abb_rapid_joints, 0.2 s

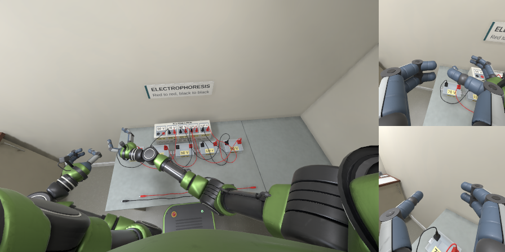R joints -52 15 73 85 -25 0, 509 345 1163, 80 60 -2, 60 -79 10, 74, tips 0 -46 145, 12 45 146, -12 45 146. L joints 67 -17 134 79 -106 34, 397 421 1251, 93 16 -33, 15 -99 -6, 18, tips 0 18 129, 12 -17 130, -12 -17 130. Torso joints 837. Base. Camera 103 -3 1830, 55 -5 -84, -9 -100 0
T_ROB_R: MoveAbsJ [-52.0,14.9,72.7,85.3,-25.1,-0.3], vmax, fine, tool0;
T_ROB_R: g_MoveTo 74.0;
T_ROB_R: Set_thumb [0.0,-46.3,145.4];
T_ROB_R: Set_index [11.5,44.7,146.2];
T_ROB_R: Set_middle [-11.5,45.0,146.0];
T_ROB_L: MoveAbsJ [67.4,-16.7,133.5,78.9,-105.9,33.9], vmax, fine, tool0;
T_ROB_L: g_MoveTo 18.4;
T_ROB_L: Set_thumb [0.0,18.2,129.0];
T_ROB_L: Set_index [11.5,-17.3,130.4];
T_ROB_L: Set_middle [-11.5,-17.5,130.4];
Set_torso [837.1];
Set_base [0.0,0.0,0.0];

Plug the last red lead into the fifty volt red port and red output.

T_ROB_R: MoveAbsJ [-47.1,6.9,80.2,78.8,-33.3,3.9], vmax, fine, tool0;
T_ROB_R: g_MoveTo 74.3;
T_ROB_R: Set_thumb [0.0,-46.2,146.0];
T_ROB_R: Set_index [11.5,44.8,146.1];
T_ROB_R: Set_middle [-11.5,45.1,145.9];
T_ROB_L: MoveAbsJ [65.0,-17.3,132.0,72.9,-109.2,28.3], vmax, fine, tool0;
T_ROB_L: Set_thumb [0.0,18.3,129.8];
T_ROB_L: Set_index [11.5,-16.9,130.2];
T_ROB_L: Set_middle [-11.5,-16.8,130.2];
Set_base [-0.1,0.0,0.0];
